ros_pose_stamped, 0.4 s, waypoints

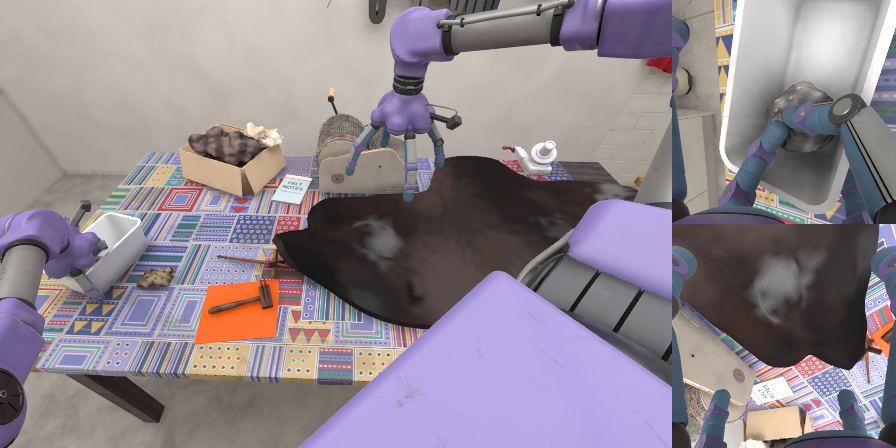R 488 -555 1102, 0 0 -100, 51 86 0, 195, tips 0 -110 179, 109 0 179, 0 109 179, -109 0 179. L 921 153 874, 57 3 -82, -3 -100 -5, 1, tips 0 13 175, 116 0 177, 0 -8 172, -116 0 177. Camera 84 -51 1532, 55 -44 -71, -62 -78 0
right_pose: {position: {x: 0.4880, y: -0.5553, z: 1.1022}, orientation: {x: 0.267, y: 0.964, z: 0.000, w: 0.000}}
right_gripper: {position: 0.1954}
right_thumb: {thumb_x: 0.0000, thumb_y: -0.1096, thumb_z: 0.1789}
right_index: {index_x: 0.1094, index_y: 0.0000, index_z: 0.1790}
right_middle: {middle_x: 0.0000, middle_y: 0.1094, middle_z: 0.1790}
right_ring: {ring_x: -0.1094, ring_y: 0.0000, ring_z: 0.1790}
left_pose: {position: {x: 0.9209, y: 0.1534, z: 0.8745}, orientation: {x: -0.955, y: 0.021, z: -0.296, w: 0.020}}
left_gripper: {position: 0.0009}
left_thumb: {thumb_x: 0.0000, thumb_y: 0.0127, thumb_z: 0.1748}
left_index: {index_x: 0.1158, index_y: 0.0000, index_z: 0.1772}
left_middle: {middle_x: 0.0004, middle_y: -0.0078, middle_z: 0.1725}
left_ring: {ring_x: -0.1156, ring_y: 0.0000, ring_z: 0.1768}

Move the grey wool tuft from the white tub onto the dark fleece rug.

right_pose: {position: {x: 0.4904, y: -0.5394, z: 1.0982}, orientation: {x: 0.282, y: 0.958, z: 0.050, w: 0.017}}
right_gripper: {position: 0.1740}
right_thumb: {thumb_x: 0.0000, thumb_y: -0.0963, thumb_z: 0.1792}
right_index: {index_x: 0.0963, index_y: 0.0000, index_z: 0.1793}
right_middle: {middle_x: 0.0000, middle_y: 0.0963, middle_z: 0.1793}
right_ring: {ring_x: -0.0963, ring_y: 0.0000, ring_z: 0.1793}
left_pose: {position: {x: 0.9209, y: 0.1534, z: 0.9145}, orientation: {x: -0.955, y: 0.021, z: -0.295, w: 0.020}}
left_gripper: {position: 0.0000}
left_thumb: {thumb_x: 0.0000, thumb_y: 0.0063, thumb_z: 0.1708}
left_index: {index_x: 0.1157, index_y: 0.0000, index_z: 0.1773}
left_middle: {middle_x: 0.0003, middle_y: 0.0011, middle_z: 0.1667}
left_ring: {ring_x: -0.1161, ring_y: 0.0000, ring_z: 0.1768}
